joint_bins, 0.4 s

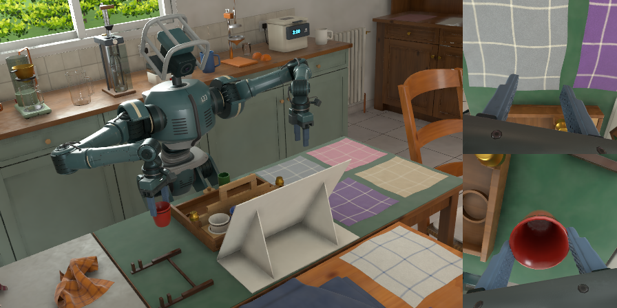R joints 84 70 -78 118 -89 96 18, 389 -303 114, 0 0 -100, 50 -87 0, 64. L joints 122 62 -113 109 -74 92 -59, 418 299 179, -1 0 -100, 97 -23 -1, 54. Torso joints 302. Base. Camera 1704 -822 901, -78 48 -41, 56 82 -9

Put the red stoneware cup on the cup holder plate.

149 96 130 95 139 147 130 142 128 128 128 128 128 128 128 125 128 128 128 128
